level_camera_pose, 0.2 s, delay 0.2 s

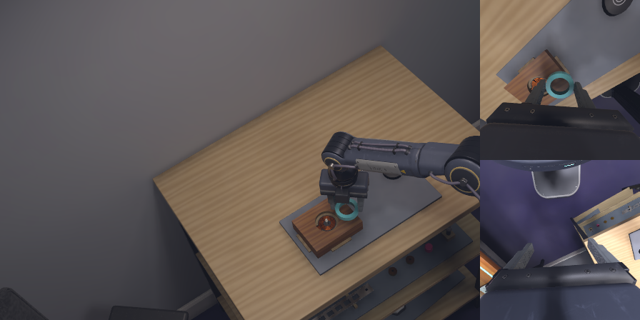R 595 1311 913, 0 100 0, -99 0 -10, 110. L 3 1476 921, 1 100 -1, 98 -1 -21, 57. Camera 1563, -14 80 59, 98 18 0
R649828478500600500401500490110 L501869480501600499598499479057

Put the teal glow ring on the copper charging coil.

L487872477499600500599500484049
